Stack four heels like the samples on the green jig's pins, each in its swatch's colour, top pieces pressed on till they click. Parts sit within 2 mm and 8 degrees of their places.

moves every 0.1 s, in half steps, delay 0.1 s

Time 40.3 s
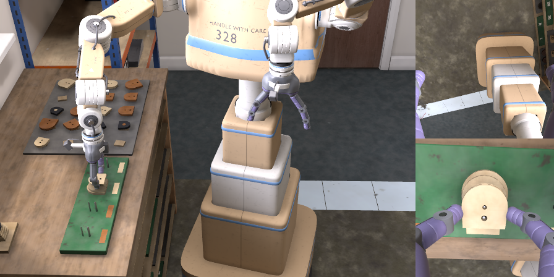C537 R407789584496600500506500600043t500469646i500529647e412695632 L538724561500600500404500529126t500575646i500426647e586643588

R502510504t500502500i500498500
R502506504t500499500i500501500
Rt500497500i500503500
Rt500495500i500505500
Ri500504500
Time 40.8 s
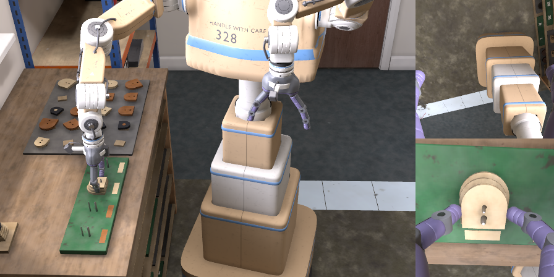C537 R407792584496600500506500600048t500467646i500531647e413697632 L538724561500600500404500529126t500575646i500426647e586643588

Rt500498500
R504492502t500501500i500500499
R502478502i500499500
R496462506500504500500
R472456524500520500500
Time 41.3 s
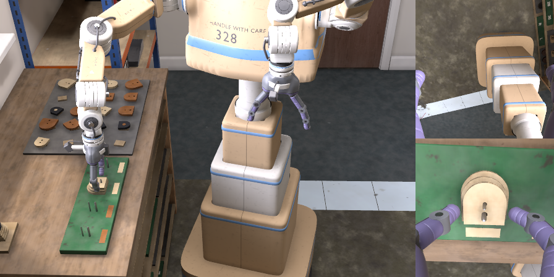C537 R407790584496600500506500600052t500465646i500534646e413696632 L538724561500600500404500529126t500575646i500426647e586643588

R443462546500538498500
R418476562500558498500
R407488567500572498500
R407496569500574498500
R407498571500576500500
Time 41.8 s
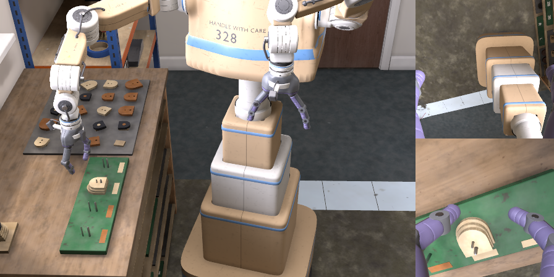C537 R388784597498600501550500587051t500465646i500533647e402692643 L537724561500600500404500529126t500575646i500426647e586643588

R407496571500578500500
R409496571498578500500
R414496581498578500500
R424496588498576500500
R435494599500576500500
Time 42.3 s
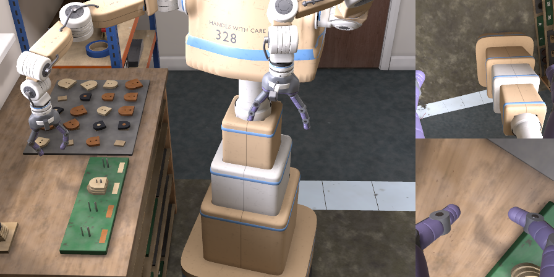C537 R364784616500600501594500533051t500465646i500533647e395695655 L537724561500600500404500529126t500575646i500426647e586643588

R446498604500576500500
R453510600498568502500
R459522591498556502500
R471528564500534500500
R483528535
